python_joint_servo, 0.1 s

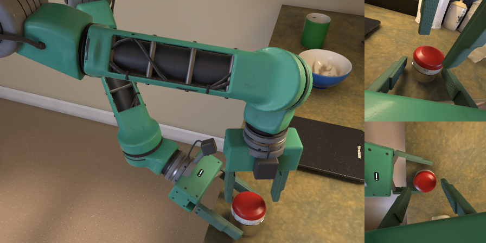R joints -13 15 49 20 148 102 48, 562 -106 82, 0 0 -100, 92 39 0, 72. L joints -43 9 17 38 78 39 96, 559 -105 22, 93 -11 -34, -12 -99 0, 84. Torso joints 595. Base. Camera 591 -531 593, -27 71 -64, 93 37 1
right.servo_j([-0.226, 0.266, 0.861, 0.353, 2.590, 1.781, 0.837])
right.gripper.move(0.072)
left.servo_j([-0.753, 0.165, 0.302, 0.663, 1.366, 0.682, 1.674])
left.gripper.move(0.084)
torso.move(0.595)
base.move(0.000, 0.000, 0.000)

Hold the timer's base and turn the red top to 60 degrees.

right.servo_j([-0.226, 0.267, 0.860, 0.353, 2.591, 1.780, 0.838])
left.servo_j([-0.753, 0.162, 0.305, 0.664, 1.370, 0.681, 1.669])
